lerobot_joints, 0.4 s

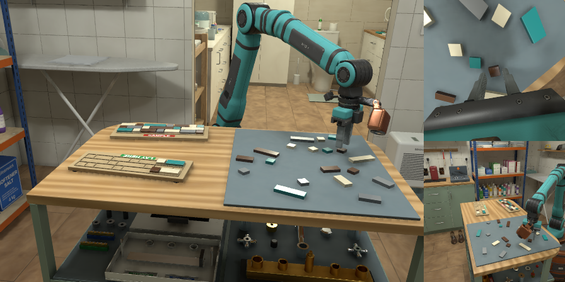R joints -14 13 95 0 72 -14, 755 175 41, 0 0 -100, -48 88 0, 36. Camera 1756 -537 492, -90 25 -37, 26 97 2
{"j1.pos": -14.2, "j2.pos": 12.8, "j3.pos": 94.7, "j4.pos": -0.2, "j5.pos": 72.3, "j6.pos": -14.4, "grip.pos": 32}

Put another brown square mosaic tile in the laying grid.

{"j1.pos": -14.2, "j2.pos": 13.1, "j3.pos": 95.6, "j4.pos": -0.2, "j5.pos": 71.0, "j6.pos": -14.4, "grip.pos": 32}
